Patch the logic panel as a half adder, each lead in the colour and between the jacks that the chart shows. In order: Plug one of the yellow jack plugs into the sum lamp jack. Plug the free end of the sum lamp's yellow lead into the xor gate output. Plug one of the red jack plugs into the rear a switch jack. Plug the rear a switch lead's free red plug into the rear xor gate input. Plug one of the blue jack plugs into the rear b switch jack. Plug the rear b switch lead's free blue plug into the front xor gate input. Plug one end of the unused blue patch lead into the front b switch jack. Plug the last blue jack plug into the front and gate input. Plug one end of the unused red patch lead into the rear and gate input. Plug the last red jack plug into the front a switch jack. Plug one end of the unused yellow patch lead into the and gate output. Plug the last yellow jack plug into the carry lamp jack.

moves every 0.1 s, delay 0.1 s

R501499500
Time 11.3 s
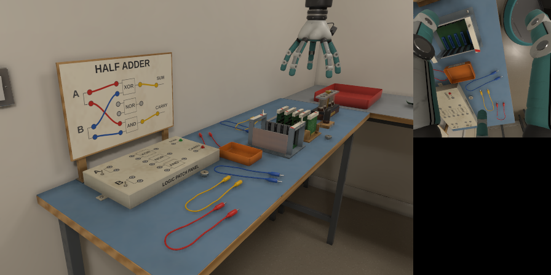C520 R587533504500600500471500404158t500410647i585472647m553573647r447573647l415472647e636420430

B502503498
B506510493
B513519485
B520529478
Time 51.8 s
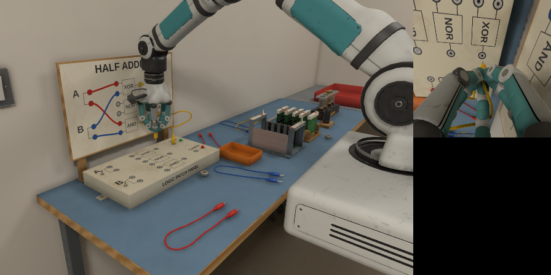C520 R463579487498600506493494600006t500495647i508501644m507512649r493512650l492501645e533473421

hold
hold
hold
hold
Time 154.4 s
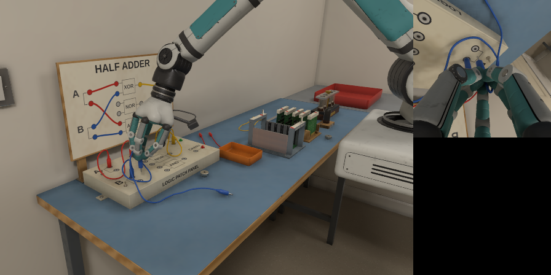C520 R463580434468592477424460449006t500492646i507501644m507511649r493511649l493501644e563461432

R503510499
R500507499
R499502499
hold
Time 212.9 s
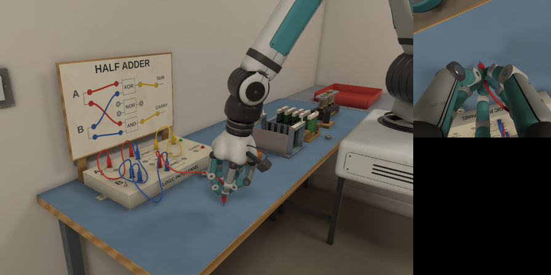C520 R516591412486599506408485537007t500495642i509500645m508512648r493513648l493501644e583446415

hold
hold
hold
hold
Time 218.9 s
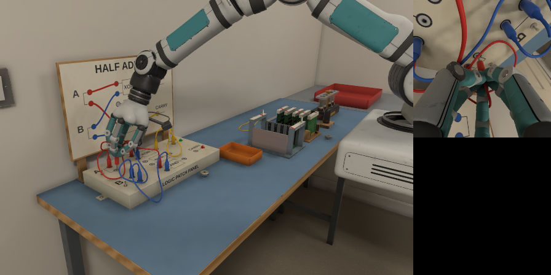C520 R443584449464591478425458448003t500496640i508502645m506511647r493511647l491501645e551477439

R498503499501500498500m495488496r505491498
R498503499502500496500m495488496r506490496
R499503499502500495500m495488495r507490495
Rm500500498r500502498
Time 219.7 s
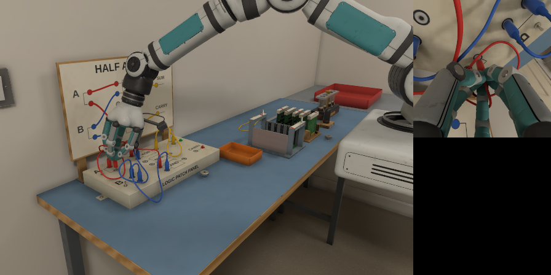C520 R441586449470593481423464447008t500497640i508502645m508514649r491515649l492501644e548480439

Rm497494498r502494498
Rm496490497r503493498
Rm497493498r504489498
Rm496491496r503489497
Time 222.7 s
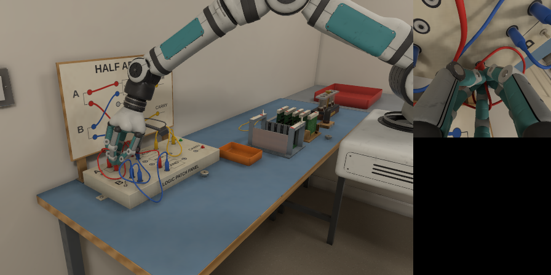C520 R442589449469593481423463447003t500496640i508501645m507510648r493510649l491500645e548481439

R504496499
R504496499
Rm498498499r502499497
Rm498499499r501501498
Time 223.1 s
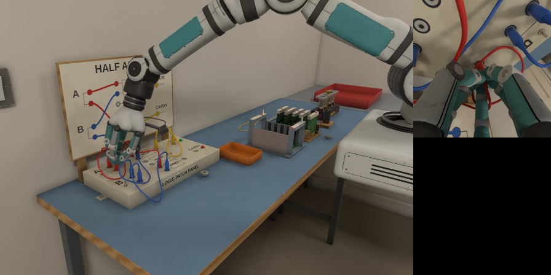C520 R442589449470593481423464447003t500496640i509500645m507510648r492510649l491500645e548481439

Rr501503499
Rt500492503i500496499m505507500r495509500l500496499
R502498500t500480504i508494501m506508500r495508500l492494501
Rt500480504i508494501m507507500r493507500l492494501
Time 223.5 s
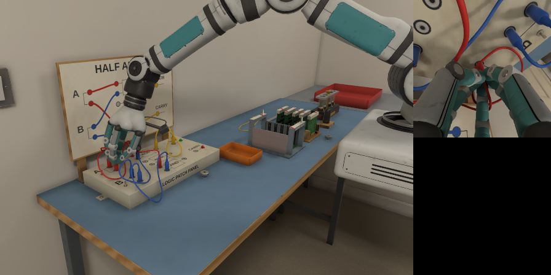C520 R443588449470593481423464447015t500490641i511498646m510515648r489516648l489497646e548480439

Rt500478504i509495500m506508499r493508500l490496501
Rt500475503i508497501m505506499r496505500
Rt500477503
Rr499502499
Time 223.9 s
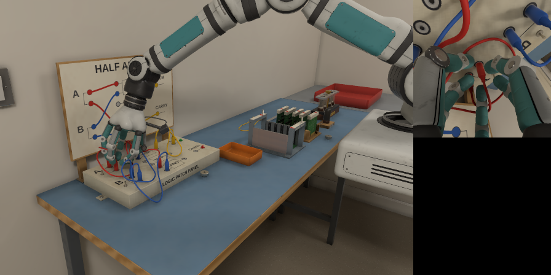C520 R443589449470593481423464447046t500461646i520494646m516522647r484521648l480493646e548480439

hold
Rt500497500
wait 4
R501494500
R501489500
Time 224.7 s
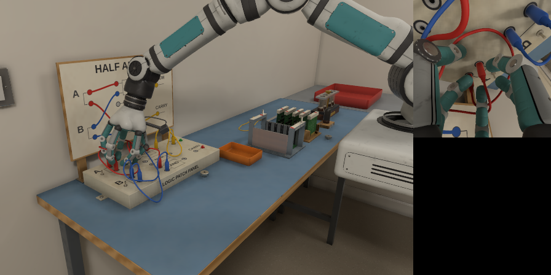C520 R443588449470593481423464447051t500453647i521493647m517523647r484521646l479493647e549480439

R501481500
R502476500
R502472500
R502472500
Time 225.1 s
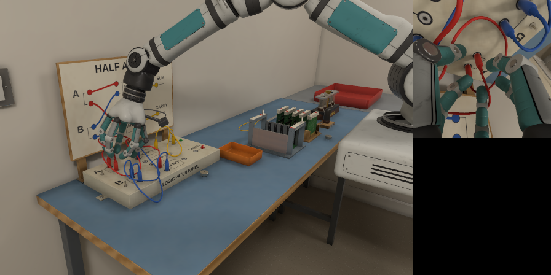C520 R443581449470593481423464447052t500453647i521493647m517523647r484522646l479493647e551476438

R501477500
R501484500r500501500
hold
hold
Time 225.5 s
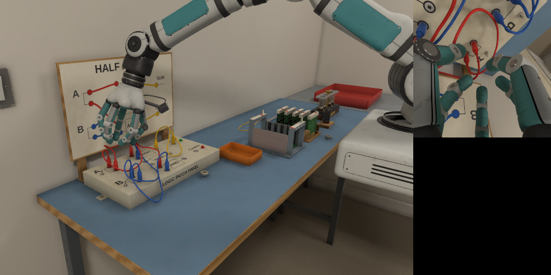C520 R443572449470593481423464447053t500453647i521493647m517523647r484522646l479493647e553473438

R502499501
hold
hold
hold
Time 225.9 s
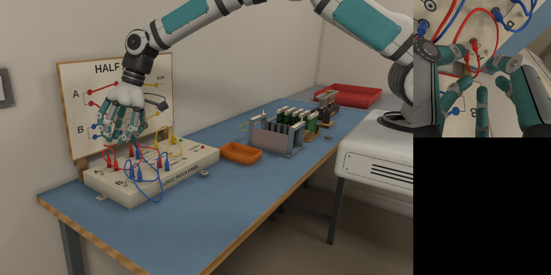C520 R443572449470593481423464447053t500453647i521493647m517523647r484523646l479493647e553473438

R502493500
R503485500
R508477501502500498500
R515473504503500496500
R525473509505500493500
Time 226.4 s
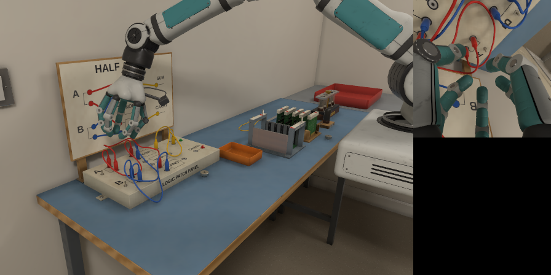C520 R445566449472594482422467447053t500453647i521493647m517523647r484523646l479493647e556469437

R534477516506499490500
R542485525507498489500
R546493535506497491500
R547498544505496493500
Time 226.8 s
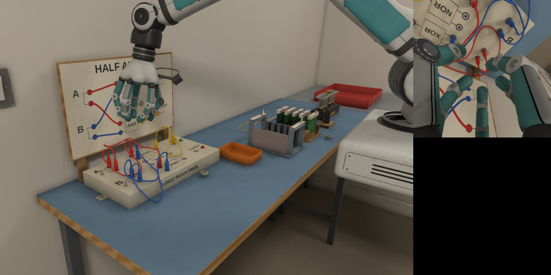C520 R460558458485598491420482443053t500453647i521493647m517523647r484523646l479493647e563462438

R545499549503496496500
R542499552502495497500
R541499553502495498500
R541499553502495498500
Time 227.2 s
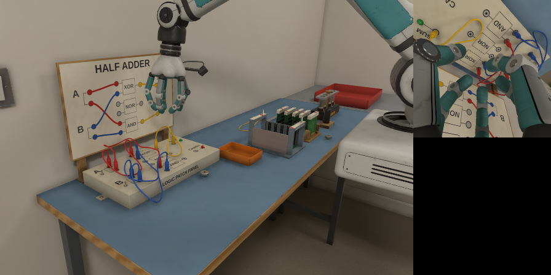C520 R478558479490599494423489437053t500453647i521493647m517523647r484523646l479493647e571457444

R542499552502495498500
R542499552502495498500
R541499552502495499500
R541499553502495499500
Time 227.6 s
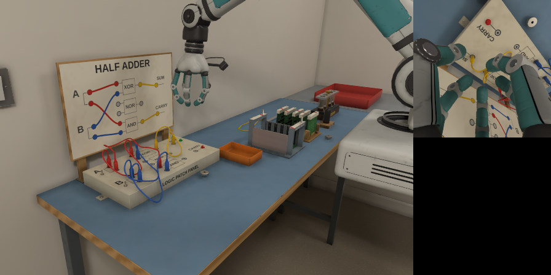C520 R495558502493600496428492431053t500453647i521493647m517523647r484523646l479493647e578456452

R541499553502495498500
R541499553502495498500
R541499553502495498500
R541499552501495498500
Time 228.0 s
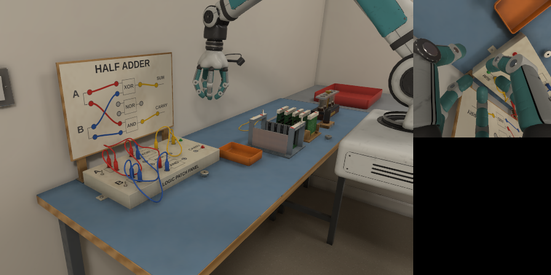C520 R512558525495600497433495426053t500453647i521493647m517523647r484523646l479493647e583458461

R541499552501495498500
R541499552502495498500
R540500550502495498500
R535499544502496498500
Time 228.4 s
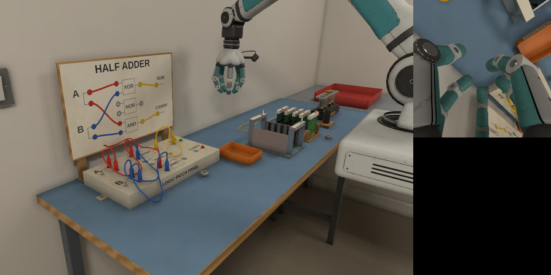C520 R529558547498600498439498421053t500453647i521493647m517523647r484523646l479493647e587462471

R529499536502497499500
R520499525501498499500
R513499515501498499500
R506499507
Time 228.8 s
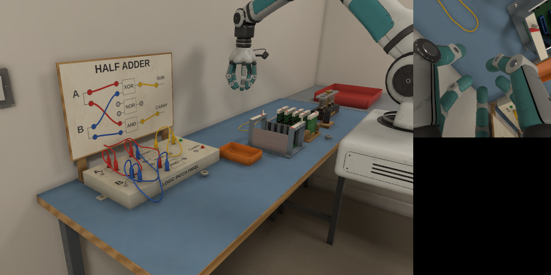C520 R540558561500600500443499418053t500453647i521493647m517523647r484523646l479493647e589467477

hold
hold
hold
hold
hold
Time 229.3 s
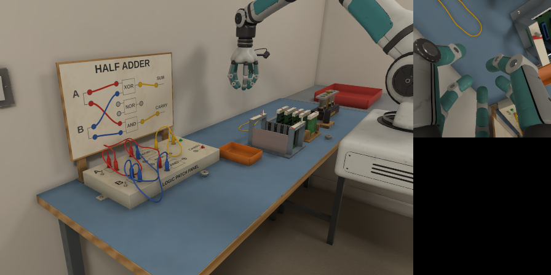C520 R541558563500600500443500418053t500453647i521493647m517523647r484523646l479493647e589467477

R500499498
hold
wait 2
B500497500
B500486500
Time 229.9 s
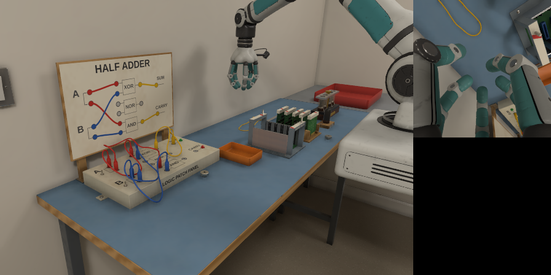C520 R540558562500600500443500418053t500453647i521493647m517523647r484523646l479493647e589467477

B500471500
B499457500
R504501503 B499447500
B499441501
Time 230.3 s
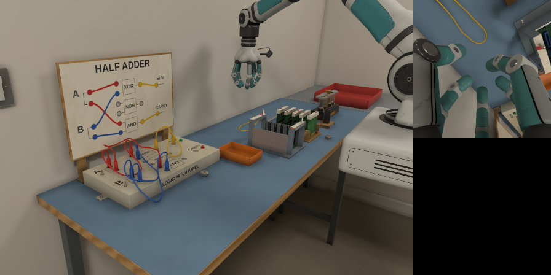C520 R549558573500600500443501418053t500453647i521493647m517523647r484523646l479493647e600467490

B499440501
B499443500
B499450500
B499460500
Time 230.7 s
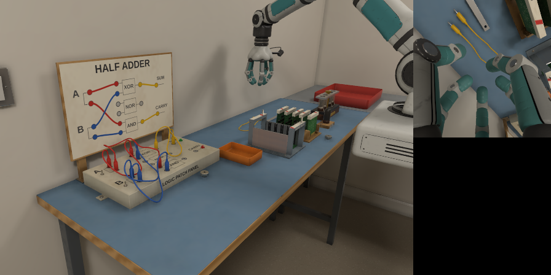C520 R564558593500600500443500418053t500453647i521493647m517523647r484523646l479493647e615467509

B500473500
B500488500
hold
R499498497500500500500
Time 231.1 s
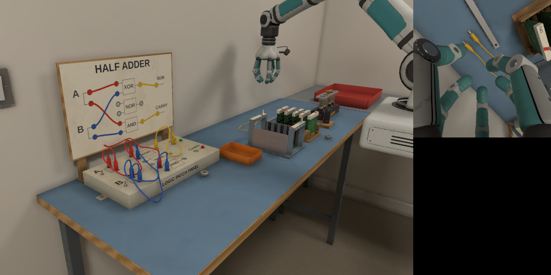C520 R570558601500600500443500418053t500453647i521493647m517523647r484523646l479493647e619466515

hold
R503500501
hold
hold
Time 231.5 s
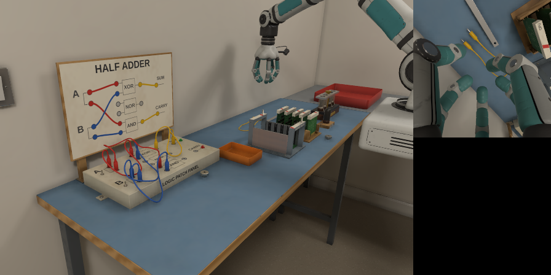C520 R570558600500600500443500418053t500453647i521493647m517523647r484523646l479493647e619467515

hold
hold
R499504500
R497510502499499501500
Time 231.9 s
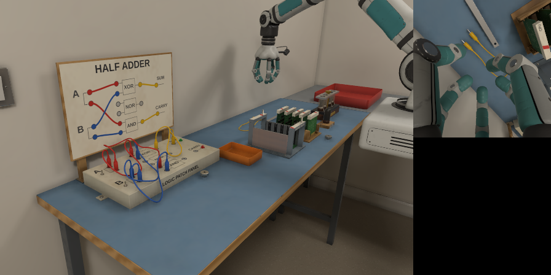C520 R570559600500600500443500418053t500453647i521493647m517523647r484523646l479493647e619467515

R493520504497498502500
R491528506496497502500
R488538508495496503500
R486542509495496504500
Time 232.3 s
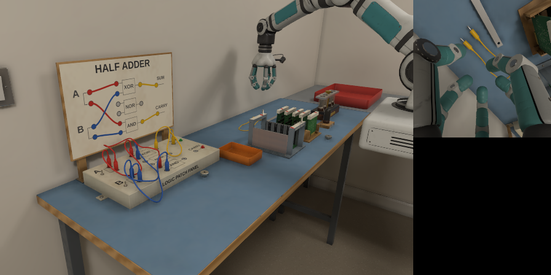C520 R565570602497600494447493415053t500453647i521493647m517523647r484523646l479493647e615477522

R486540508495496504500
R489532506496496503500
R492522504498497502500
R495514502499499502500
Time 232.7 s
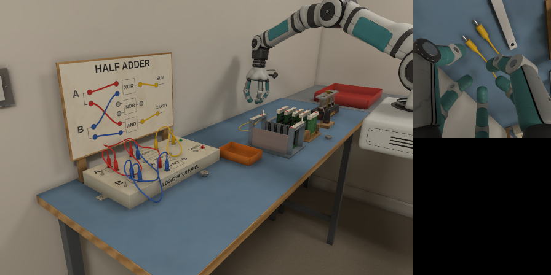C520 R560585605494599487452486413053t500453647i521493647m517523647r484523646l479493647e612491529

R498506500
hold
hold
hold
R500506499500499500500
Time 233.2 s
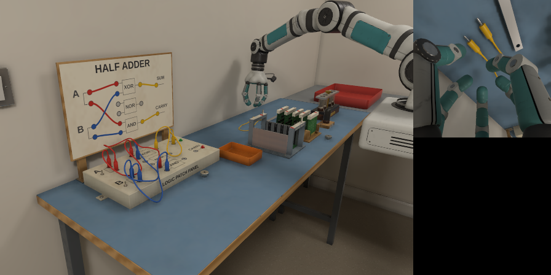C520 R559587606493599487452485413053t500453647i521493647m517523647r484523646l479493647e612493529

R500514498
R499525497500499500500
R499530496500498500500
R500528496
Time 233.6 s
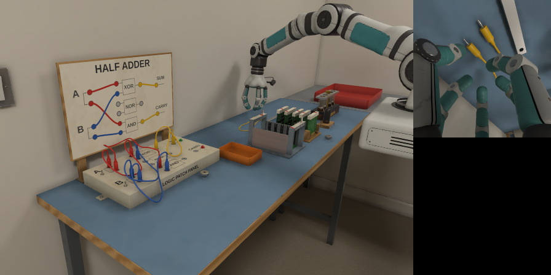C520 R559595605493599486454485413053t500453647i521493647m517523647r484523646l479493647e610498530

R500519497
R500511498
R500505498
R501502499
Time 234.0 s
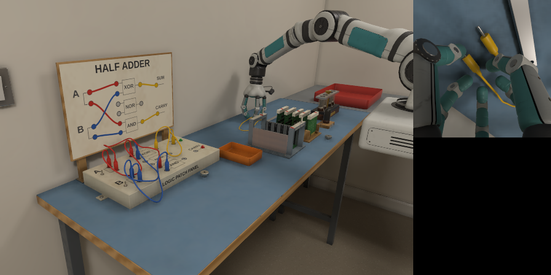C520 R559602604493599487454485412053t500453647i521493647m517523647r484523646l479493647e610500531

Rt500501499
hold
hold
hold
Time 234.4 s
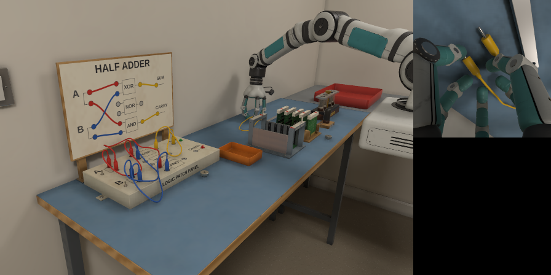C520 R559603604493599487454485412052t500454646i521493647m517523647r484523646l479493647e610501531

Rt500500501i491503500l509503500
Rt500499502
Ri491503499l509503499
Rt500499502i490503498l510503498
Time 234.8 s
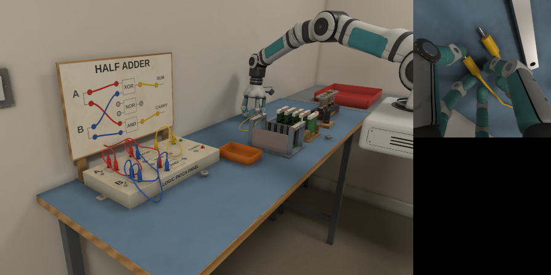C520 R559603604493599487454485412052t500454647i514496647m517523647r484523646l486496647e610500531

hold
Ri494502499l506502499
Rt500498499i495502498l507502498
Rt500497498i492502497l510503496
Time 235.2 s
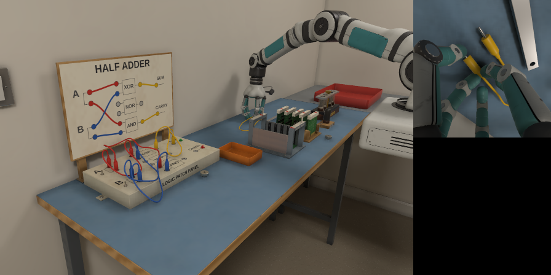C520 R559602605493599487454486412052t500454648i509497647m517523647r484523646l490497647e610500531

Rt500497497i489503495l513503494
Ri486503493l515504491
Ri484503491l517503489
Rt500501501i482502488
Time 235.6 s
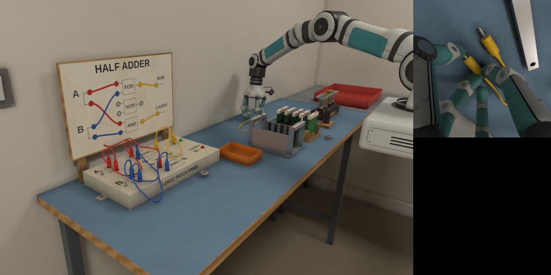C520 R559603604493599487454485412054t500452644i509499647m517523647r484523646l492499647e610501531

R500499498
R500494499
R501487499
R502479500t500500501i496499498l502499498
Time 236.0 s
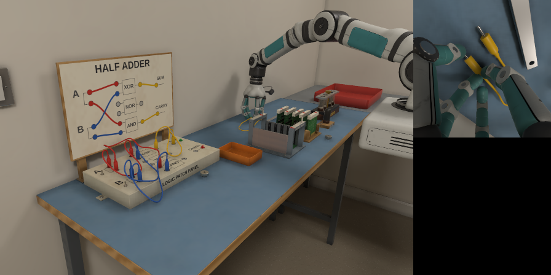C520 R559601604493599486454485412053t500453646i509499647m517523647r484523646l493499647e610499531

R502474501i494498496l503498497
R501477501i492498494l505497496
R501482501i490498493l508497494
R501490500i488499492l511499493
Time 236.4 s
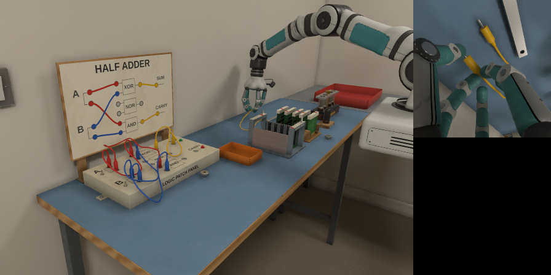C520 R559592605493599487454485412053t500453646i508496646m517523647r484523646l491496646e611495530

Ri486501492l514501493
hold
hold
hold
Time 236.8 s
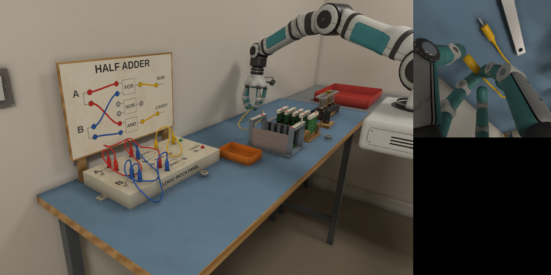C520 R559591605493599486454485412053t500453646i508496646m517523647r484523646l492496646e611495530

Rt500520501i485507489m494492501r506492501l514506490
Rt500514505
Rt500515504m494492501r506492501
Rt500517501i485501491m494492500r506492500l514500492
